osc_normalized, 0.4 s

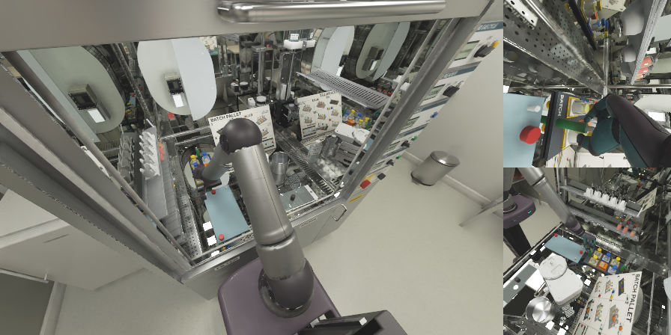R 675 91 84, 48 -41 -77, 64 77 -2, 13, tips 16 27 125, 15 66 126, 6 45 63, -10 41 56, -22 42 51. Base. Camera 17 120 784, 63 -29 -72, -42 -91 0

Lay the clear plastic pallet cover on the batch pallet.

[-0.092, -0.130, 0.387, 0.072, -0.002, -0.059, 0.43, -0.008, -0.015, 0.000, -0.007, 0.020, -0.001, 0.000, -0.006, 0.058, 0.001, -0.009, 0.038, 0.002, -0.002, 0.036, 0.000, 0.000, 0.000]
